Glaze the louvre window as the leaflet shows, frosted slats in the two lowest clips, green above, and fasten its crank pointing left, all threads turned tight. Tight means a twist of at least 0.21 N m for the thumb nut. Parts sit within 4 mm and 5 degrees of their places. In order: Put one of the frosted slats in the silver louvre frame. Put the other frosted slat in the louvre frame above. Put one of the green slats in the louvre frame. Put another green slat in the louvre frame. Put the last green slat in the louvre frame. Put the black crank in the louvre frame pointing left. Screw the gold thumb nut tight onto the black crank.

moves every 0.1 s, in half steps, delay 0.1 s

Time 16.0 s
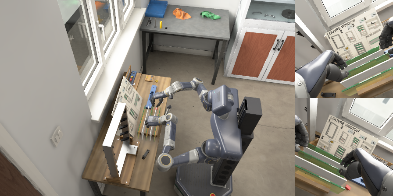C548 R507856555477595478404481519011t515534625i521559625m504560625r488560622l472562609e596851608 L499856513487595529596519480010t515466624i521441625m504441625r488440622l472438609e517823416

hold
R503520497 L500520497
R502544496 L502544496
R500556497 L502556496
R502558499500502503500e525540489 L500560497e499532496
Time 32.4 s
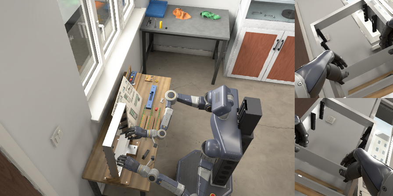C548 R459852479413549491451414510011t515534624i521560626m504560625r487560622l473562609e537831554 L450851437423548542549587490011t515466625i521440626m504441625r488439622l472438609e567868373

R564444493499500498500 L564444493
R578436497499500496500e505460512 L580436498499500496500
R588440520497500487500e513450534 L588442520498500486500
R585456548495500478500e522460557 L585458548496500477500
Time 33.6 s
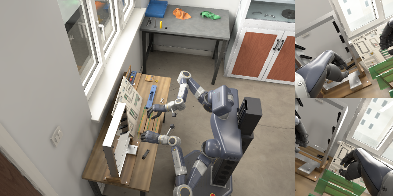C548 R501845522452586484413455519011t515534624i521560626m504560625r487560622l473562609e572822601 L492845480463586535588545483011t515466625i521440626m504441625r488439622l472438609e536834381

R544540599494500471500e616530559 L543540597494498471500e417468607
R543548594495500475500e616534544 L543548594495498475500e427486606
R542556590498500479500e614540532 L542556590495500478500e443498603
R540558581497500481500e602542518 L540558581496500483500
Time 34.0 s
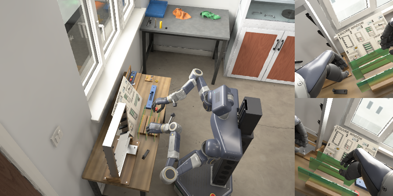C548 R511856543470593480406474520011t515534624i521560626m504560625r487560622l473562609e598830611 L502856501480593530595526482011t515466625i521440626m504441625r488439622l472438609e520830405

R532548562497500487500e580534508 L532548562498500488500
R521532540499500493500e551518501 L522534539499500493500
R510516518 L511516517
hold
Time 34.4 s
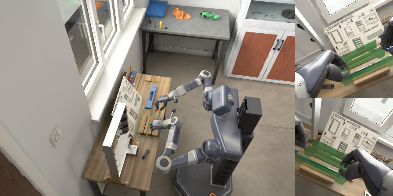C548 R516864553476595478404480520011t515534624i521560626m504560625r487560622l473562609e611835612 L507864511486595529596519482011t515466625i521440626m504441625r488439622l472438609e517832417

R502498499 L500500497
hold
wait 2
R502498496 L502498496
L500498494
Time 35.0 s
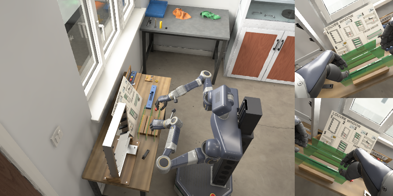C548 R516864553476595479404480520011t515534624i521560626m504560625r487560622l473562609e611835612 L507864511486595529596519482011t515466625i521440626m504441625r488439622l472438609e517832417

R502498496 L502500496
hold
hold
R502502499 L502502499
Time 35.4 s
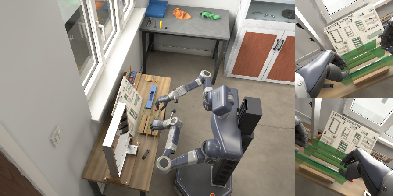C548 R516864553476595479404480520011t515534624i521560626m504560625r487560622l473562609e611835612 L507864511486595529596519482011t515466625i521440626m504441625r488439622l472438609e517832417

R499520498 L499518498502502499500
R499538498499500498500 L497536500
R499542498 L500540500500502500500
R500536500 L502536499500502500500
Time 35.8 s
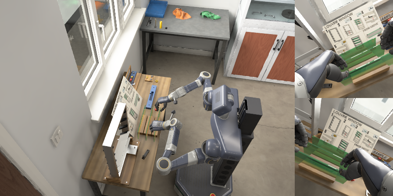C548 R516870553477595478404481520011t515534624i521560626m504560625r487560622l473562609e611840612 L507870511487595529596519481011t515466625i521440626m504441625r488439622l472438609e517837415

R502532499 L502532499
R502526499t500503501i500495500m500495500r501495500l500496500e500510497 L502526499t500495500i500505500m500504500r500505500l500505500
R502516499t500504501i500494500r501494500l500495500e499500498 L502516499i500506500m500505500r500506500l500506500
Rt500505500i500493500m500494500r500494499e499504498 Lt500495500i500506500m500505500r500506500l500506500
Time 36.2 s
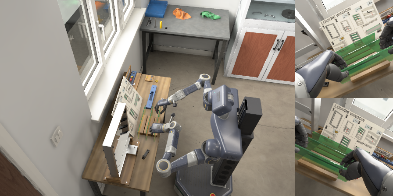C548 R516877553477595478404481521008t515535625i521558626m504557626r487558622l472560609e612843611 L507877511488595529596519480007t515464625i521443626m504443625r488442622l472441610e518840415

R502500499t500507499i500494499m500494499r500494499l500495500 L502500499t500497500i500506500m500505500r500506499l500505500
Rt501509497i499494498m501498499r500493500l500493500 Lt501491497i499505498m500502499r500506499l500505500
Rt503525489i498487494m501495496r501497499 Lt503475489i499513494m500505497
Rt505539479i498480490m501492495r501494497l501496499 Lt505461478i498519489m501508494r501505498l501503499
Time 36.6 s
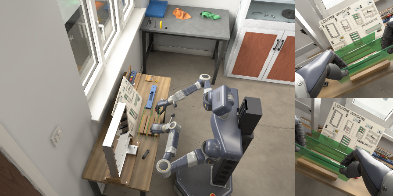C548 R516877553477595478404481520002t515537625i521553626m504553625r487552623l472554609e612844611 L507877511488595529596519480002t515463625i521447626m504447625r488448622l472447610e518840415

Rt506542475i498478489m501490495r501493496 Lt506459476i498521489m501509495r501506497l502504499
R502498499500500500500r501494497 Lt506459476i497522489m501510495r501507497
R502486499 L502488499
R502466499i497478488 L502468499e497480503
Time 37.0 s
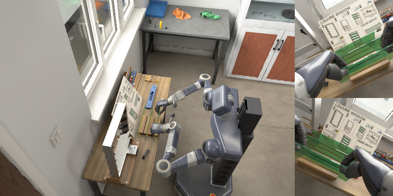C548 R516877553477595478404481519000t516539624i522553626m505553625r487553622l472553609e612843611 L507877511488595529596519479000t515461624i521447625m504447625r488448622l472447610e518840415

R502440499t505540476 L502440499l502505498e495462507
R502414499 L502412499e495450510
R502394496 L500394497
R500384494 L500384494
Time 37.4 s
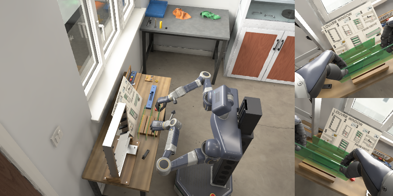C548 R515862553477595478404481520000t516539624i522553625m505553625r488553622l473553609e609831612 L507862511488595529596519479000t516461624i522447625m504448625r488448622l472448610e517830416

R496388477501502507500e469432495 L496388477502498506500e507448489
R489400449503502516500 L486400449503498516500e518454456
R480422420505502522500e411474484 L478422422505498525500e526482423
R471444401506500529500e373508474 L471444401506498529500e543512399
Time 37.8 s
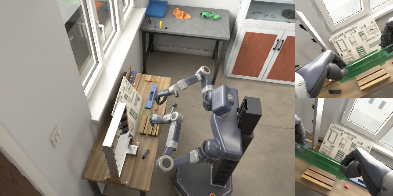C548 R513839546469593480406473519000t516539624i522553625m505553625r488553622l473553609e597820610 L504839504480593531594527479000t516461624i522448625m504448625r488448622l472448610e520822407

R466458392504502533500e362512457 L466458392509498532500e558534386
R468462391506502535500e372484441 L468462391509498532500e572550387
R469462390506502535500i497478489l502497499e387458428 L469464390507498533500e585562396
R471462391506502535500e399448415 L471464391507498533500t505459476m500508496e596574409
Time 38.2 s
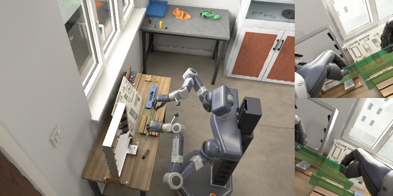C548 R504829522448584485415450517000t516539624i522553625m505553625r488553622l473553609e569817598 L496829480459584535585550481000t516461624i522448625m504448625r488448622l472448610e536832382

R469464392506500535500e410452406 L469464392507498533500e598584427
R466466392506500535500e418462397 L466466392508498535500e604588446
R466466392506502535500e423480390 L465468393508498535500e604586465
R466466392504502533500e429506388 L465468393509498532500e594578481
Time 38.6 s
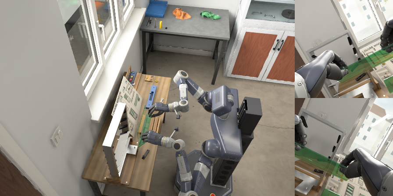C548 R496821498428569489431429514000t515539624i521553625m505553625r488553622l473554609e550808576 L487821456439568539569571484000t515461624i522447625m504448625r488448622l472448610e559851368

R456474401504500533500 L454474400509500532500e574566498
R439486413505500530500 L436484412507500530500e546550505
R430498439502502524500 L430498439505498525500e512532511
R436510473500502516500 L436510473503498513500e485520513
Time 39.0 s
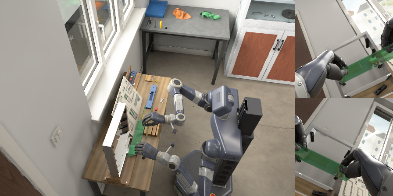C548 R483816477414551492448415510000t515539624i521553625m505553625r488553622l473554609e541810556 L474816435425551543551585488000t515461624i522447625m504448625r488448622l472448610e571860368

R456512498 L456510498502498506500e476512512
R484504506
L503496503
R506498500498500501500 L506496500r501507496l503504498
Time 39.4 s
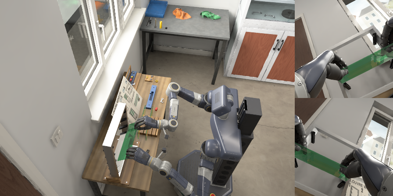C548 R474818475412547492452413510000t515539624i521553625m505553625r488553622l473554609e540812555 L466818433423548543548587489000t515461624i522447625m504448625r488448622l472448610e568861369

hold
hold
R492504509497500497500t506540477m499490495r501493496 L494504508500498497500
R483510511496498495500 L486510512499496496500
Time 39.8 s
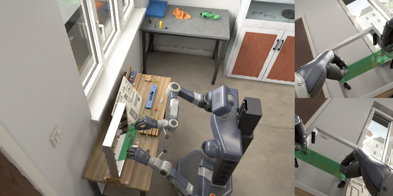C548 R474818475412547492452413509000t515539624i521553625m505553625r488553622l473554609e540813556 L465818433423548542548587489000t515461624i522448625m504448625r487448622l472448609e567861369

R481516511 L482512510
R481516508497500500500m501492496r501494497 L480516507502498499500
R477520507 L475520505
R470526507 L471526506
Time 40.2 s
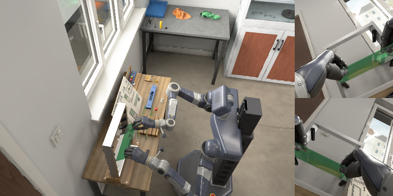C548 R469822477414549490450414510000t515539624i521553625m504553625r488553621l473553609e540816558 L461822435424550541550586488000t515461624i522448625m504448625r487448622l472448609e564863371

R464532510 L464532510
R459536511e495520494 L459534511
R461534510 L461534510
R470528507 L467530507
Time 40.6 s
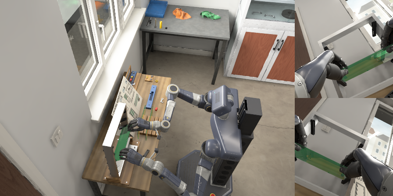C548 R460830479414549490450414510000t515539624i521553625m504553625r488553621l473554609e539821557 L452830437424550541550586488000t515461624i522447625m504448625r487448622l472448609e559865375

R484516506 L483516504
R497502503
hold
hold
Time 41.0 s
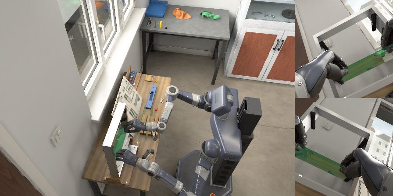C548 R456834480414549490450414510000t515539624i521553625m504553625r488553621l473553609e539823557 L448833438424550541550586488000t515461624i522447625m504447625r487448622l472448609e558866375

hold
R504496502497502500500
R503498500t502522491i499489495m500496498r500497499l501498499 Lt502478491i498511495m501504498r501504498l501502499
Rt500501500i500500501m500499500r500499500l500499500 L503498500t499500500i500501500m500501500r500501500l500501500
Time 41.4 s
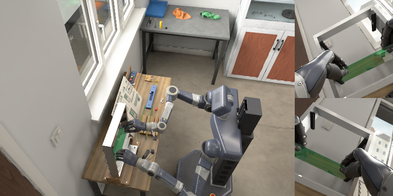C548 R456833480414549490450414511000t515539624i521553625m504553625r488553622l473554609e538823557 L448833438424550541550586488000t515461624i521447625m504447625r487448622l472447610e558866375

R501498502500500500500t500499500i500502500m500501500r500501500l500502500 Lt500501500i500499500m500499500r500499500l500499500
Rt500498500i500503500m500503500r500503500l500503500 Lt500502500i501497500m500497500r500497500l500497500
Rt500497499i500504499m500504499r500505500l500503500 Lt500503499i500496499m500496499r500496500l500497500
Ri500506500m500504500r500504500l500504500 L501498502m500496500r500496500l501497500
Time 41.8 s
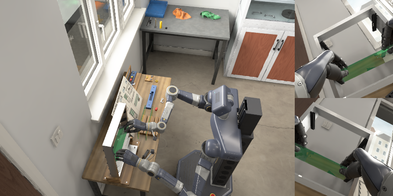C548 R456833480414550490450414510005t515535625i520555627m504556625r487556622l472556609e538823557 L448833438424550541550586489006t515464624i521444625m504444625r487445622l472445610e558866376

Ri500507499 Li500497500r500497500l501496500
Ri500503499m500502500r500502500l501505500 Lt500501500m500498500r500496500l500494500
R513490500m500501500l500504500 L513490500i500498500
R531476497 L530474495m500499500
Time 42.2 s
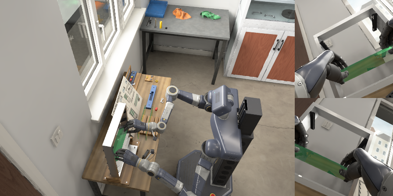C548 R457833480414550490449414511011t515534624i520560625m504559625r487559622l473561609e539822557 L449833438424550541550586489011t515467624i521441625m504441625r487440622l472439610e558867376

R553456494r500501500e505470503 L553456492500500500500l500499499
R573438491e508456501 L573440491500500497500e529472470
R585440507498502491500i501500500e513458515 L583440508498502491500t500499500
R586458540496502480500e522466544 L585458541496502480500
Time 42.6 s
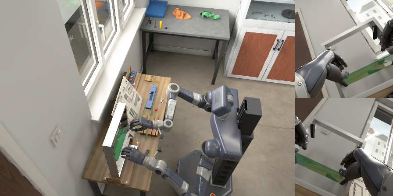C548 R472822479415552490448416512011t515534624i521560625m504559625r487560622l472562609e541814559 L463822436425552541553584489011t515466624i521440625m504441625r487440622l472438609e564862371

R570488574495500470500e534480574 L570488574494500471500
R546522597494500465500e543500594 L546520597493500467500
R529542609493500464500e553514599 L529538606493500464500
R524546608493500464500e561522600 L525546607493500464500
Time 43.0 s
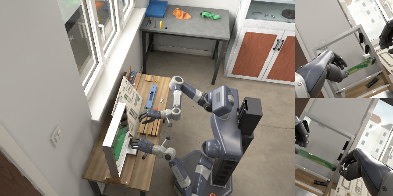C548 R484825498430570487429431515011t515534624i521560625m504559625r487560622l472563609e550813578 L475825456441571539572568485011t515466624i521440625m504441625r487440622l472438609e552852373

R525546607493500464500e570526595 L525546607493500467500
R525548607494500465500e576532587 L525548607493500467500
R525550607496500467500e581534578 L524550606493500467500
R525552604494502468500e582534566 L524552603494500468500
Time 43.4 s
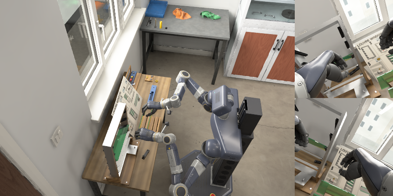C548 R490837521451585484413453518011t515534624i521560625m504559625r487560622l472563609e567820598 L481837479461585534587547482011t515466624i521440625m504441625r487440622l472438609e533841386

R524558600494502471500e583534555 L524558600494498471500
R523564596495500473500e581540547 L523564596495498473500
R523568593496500477500e578544536 L523568593496500477500
R524572590497500481500e578544531 L525574589496500483500
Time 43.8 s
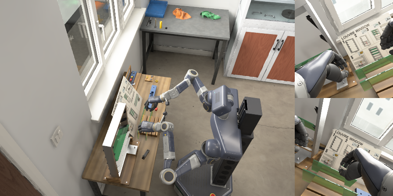C548 R496852543469593480406473520011t515534624i521560625m504559625r487560622l472563609e586829608 L487852501479593530595527482011t515466624i521440625m504441625r487440622l472438609e520839406

R521568577498500486500 L522568576497500487500
R517552557499500490500 L517552557499500490500
R513532534500500494500 L511534532500500494500
R506514513 L508514512
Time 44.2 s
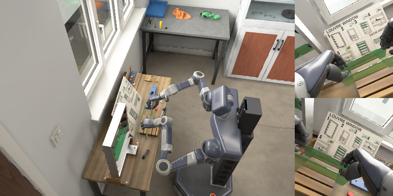C548 R500864556476595479404481520011t515534624i521560625m504559625r487560622l472563609e598837611 L491864514487595529596519481011t515466624i521440625m504441625r487440622l472438609e517843419

hold
hold
hold
hold
R502518496 L500518497500502500500e504506492
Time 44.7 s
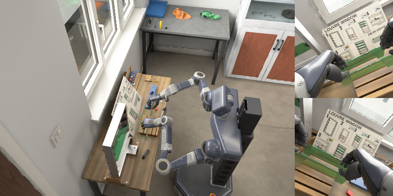C548 R500864557477595479404481520011t515534624i521560625m504559625r487560622l472563609e598837611 L491864514487595529596519481011t515466624i521440625m504441625r487440622l472438609e517844419

R500536494499500498500 L499538496e507516486
R500540494 L499542496e508526488
R500536497 L500538497e506522492
R502532499 L502532499
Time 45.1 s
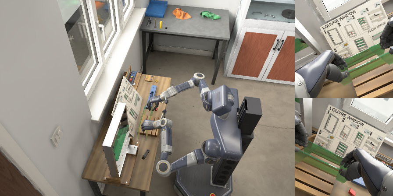C548 R500872556477595478404482520011t515534624i521560625m504559625r487560622l472563609e599841611 L491872514487595529596519480011t515466624i521440625m504441625r487440622l472438609e518848417

R502526499t500503500i500496500m500497500r500495500l500495500 L502526499t500497500i500503500m500504500r500505500l500504500
R502514499i500495500m500496500l500494500 L502516499t500496500i500504500r500506500
R502506499t500504500i500495500m500496500r500494500l500494500 Lm500505500r500506499l500504500
Rt500503500i500495500m500495500r500494500l500494500 L502500499i500504500m500505500r500506499l500504500
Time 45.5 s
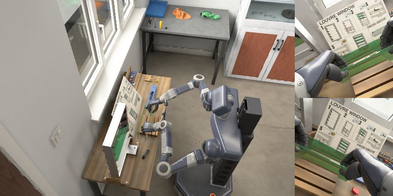C548 R500877556477595478404482520005t515536624i521556626m504556625r487556622l472558609e599844610 L491877514487595529596519481005t515463624i521443625m504444625r487444622l472441609e519850417

Rt500503500i500500499m500495500 Lt500502500i500504500m500505500l500504500
Rt501506498i499496498m500499499r500498499l500496500 Li500504500m501500500r501500500l500504500
Rt503522491i499488495m501496497r501496498l501498499 Lt500498500i499501500m500501500r501501500l500505500
Rt505536480i498481491m501493495r501494497l501497499 Lt502481494i499506497m500503498r501502499
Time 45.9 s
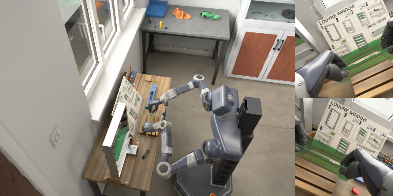C548 R500877556477595478404482520002t515537624i521554625m504553625r487553622l472553610e599844610 L491877514487595529596519481004t515466624i521447625m504447625r487447622l472446609e519850417

Rt506539477i498479490m501491495 Lt504467485i499514493m500509496r500504498
R502488499m500490495l501497499 L502488499t506459476i499520489m501512493r501505497l502503499
R502468499t505538478i497479489e494478502 L502468499t506460477
R502442499l502496499e490462503 L503442497501500502500i497520490
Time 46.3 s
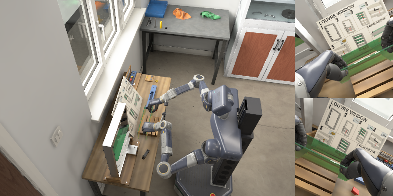C548 R500875556478595478404482520000t515539623i521553625m503553624r487552622l472553610e599842611 L491876514488595529596519480000t515462624i521448625m503448625r488448621l472447609e519849417

R502418499r501493497e487450503 L502418496m502512494
R502402499e488442502 L500402497e488444513
R502390499e486436499 L500390497t505461478e489438515
R501388486501502504500e481438496 L500388484501498504500e494440505
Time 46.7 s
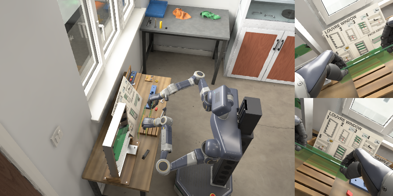C548 R500857556477595478404481520000t515539623i521553625m503553624r487552622l472553610e596830611 L491857514487595529596519479000t516462624i522448625m504448625r488448621l472447609e516837419

R500394466502502512500e471440488 L499392464502498509500e501448483
R496406440504502517500e452464483 L495406439504498517500e508466454
R493422417504502523500e431484477 L494424416505498525500e522486427
R490436404505502527500e415496467 L491436403506498526500e530502412
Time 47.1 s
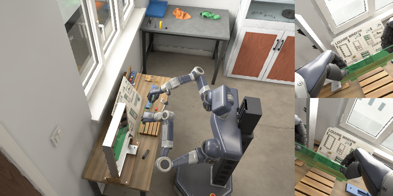C548 R499835547468593480406471519000t515539623i521553625m503552624r487552622l472553610e586821608 L490835505478592531594529480000t515462624i522448625m504448625r488448621l472447609e519829410

R490442401506502529500e413486459 L491442400506500529500e539514407
R491442400505502530500e409486448 L491444400506500529500e550526413
R493442401505502530500e413478440 L491442400506498529500e554530418
R493444401505502530500e425460433 L491444400506498529500e559536424
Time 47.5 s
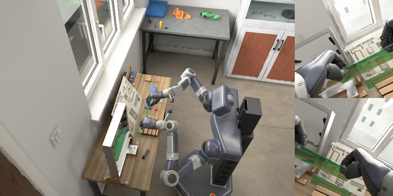C548 R495821525448584484415451517000t515539623i521553625m503552624r487552622l472553610e567818597 L486822483459584535585550482000t516462624i522448625m504448625r488448621l472447609e529834390

R490444401505502530500e434448425 L490444401506498529500e561544433
R490444401505502530500e436458418 L490446401507498530500e564550443
R490446401505502530500e432480408 L490446401507498530500m501512493r500504498e565554453
R490448401505502530500e437492404 L490446401506500529500e561556464
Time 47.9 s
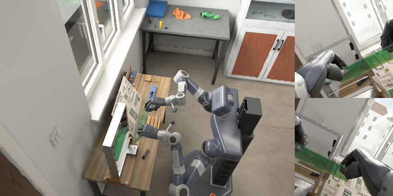C548 R491809503430571488428432515000t515539624i521553625m503552624r487552622l472553610e552809579 L483809461441570539571569485000t515461624i522448625m504448625r488448621l472447609e543844376

R488446403505502530500e444500400 L487448401506500529500e557554475
R477452407505502530500e458498407 L475454406506498529500e545554488
R456466417505502530500e471494420 L455464415508498528500e527552501
R445482441502502524500t505538478m502492496r502493497l501496498e481502443 L444482440505498522500e508540509
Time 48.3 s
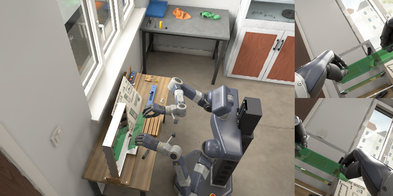C548 R486798481417554491445417511000t515539623i521553625m503552624r487552622l472553610e542808558 L477798439427554542554583488000t515462624i522448625m502448625r488448621l472448609e553855373

R445502476500500513500e488514473 L444502474503498513500e492526515
R459508501e495514497 L459508498
R482504507
L503498503
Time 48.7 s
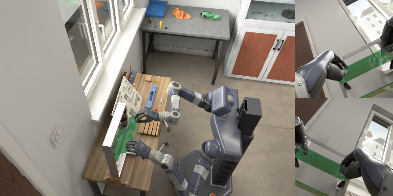C548 R474798475413548492452413509000t515539623i521553625m504552624r487552622l471553609e541809555 L465798433423547543548587489000t515462624i522448625m502448625r488448621l472447609e552858375

R507498502497502503500
hold
Lt504461478m503513493r501504499l502504499
R501498504
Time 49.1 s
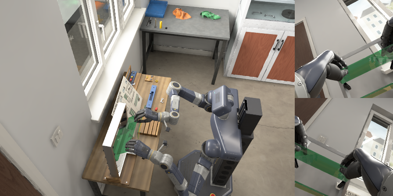C548 R475798475412547492452413510000t515539623i521553625m504553624r487552622l471553609e541810555 L466798433423547542548587489000t515462624i522448625m502448625r488448621l472447609e552858375

Rt504538478r501494497l503496499 L504498502503498500500
R502496506 L505496503
R504496507
hold
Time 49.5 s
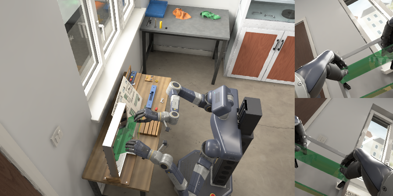C548 R475798476412547492452413510000t515539623i521553625m504553625r487552622l472553610e541810555 L466798434423547542548587490000t515462624i522448625m504448625r488448622l472448610e552859375

hold
Lm500512493l502505498
hold
R495504504 L497502503
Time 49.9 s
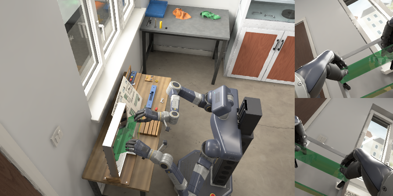C548 R475798476412547492452413510000t515539623i521553625m504553625r487552622l472553610e541810555 L466798434423547542548587490000t515462624i522448625m501449625r488448622l472448610e552859375

R487512506 L487510503501498502500m504513492r500504498
R482516507 L483516504
R482516507 L483516504
R478518508 L478518505
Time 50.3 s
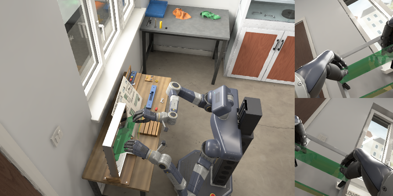C548 R471801477412547492452413510000t515539623i521553625m504553625r487552622l472553610e540813556 L462801434422547542547588490000t515462624i522448625m503449625r487448621l472448609e551861377

R471524509e497514503 L471524506
R465530511 L465530508
R462534511 L461534510
R462534511 L462534508
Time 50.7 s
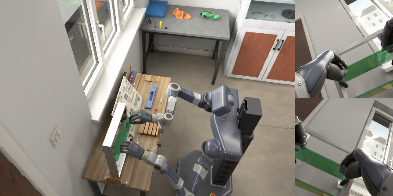C548 R464807478412547492452413510000t515539623i521553625m504553625r487552622l472553610e539817556 L455807436422547542547588490000t515462624i522448625m503449625r487448621l472448609e549864381

R465530508 L467530507
R480518507 L480520504t503461478m502513493
R495506504 L494506502
R503498503 Lm501512493l502505498
